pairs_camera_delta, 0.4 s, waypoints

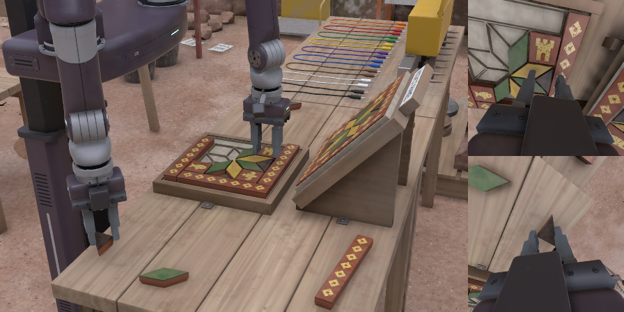R -241 144 1161, 3 89 45, -94 18 -29, 32. L 75 -16 1433, 3 89 45, 91 16 -37, 38. Base. Camera 711, -3 -89 -45

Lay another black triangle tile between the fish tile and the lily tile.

R: position x=+92 y=-73 z=+90 rotation rx=-0.5 ry=-18.3 rz=-9.2 grip=-10 | L: position x=+94 y=-46 z=+100 rotation rx=+1.0 ry=+12.0 rz=+6.3 grip=+11 | base forward=+0 left=+0 turn_left=+0.0
